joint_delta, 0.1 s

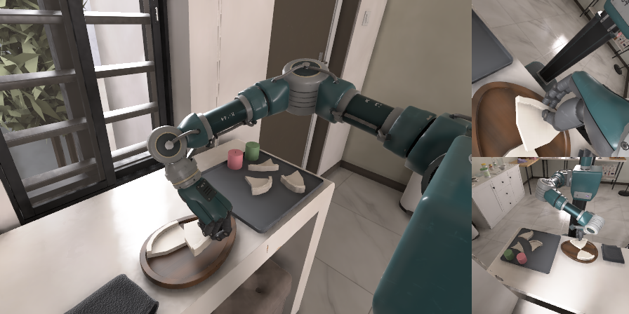R joints 100 6 -110 82 -53 95 51, 431 58 76, 8 0 -100, -94 -34 -7, 5, tips 15 36 124, 23 56 125, 6 57 124, -10 43 56, -22 42 51. Torso joints 618. Base. Camera 109 356 514, 58 -65 -49, -72 -69 6

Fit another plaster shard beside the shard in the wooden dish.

R495508499528529427600495t502514495i498491497m499496498r499500500l500500500 B500500500
